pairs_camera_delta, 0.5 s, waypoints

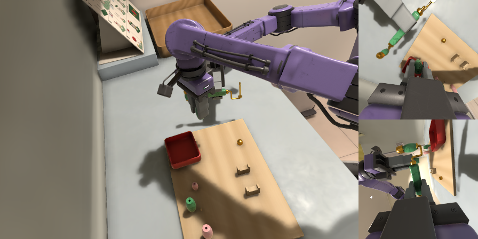R 109 -80 746, -6 74 -67, 18 67 72, 19. L 54 -25 685, 18 68 71, 55 53 -65, 21. Base. Camera 604, -18 -68 -71

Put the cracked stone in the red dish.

R: position x=+0 y=+0 z=+0 rotation rx=-0.1 ry=+0.0 rz=+0.0 grip=-19 | L: position x=-61 y=+68 z=+7 rotation rx=-2.0 ry=-6.1 rz=-5.9 grip=-6 | base forward=+0 left=+0 turn_left=+0.0
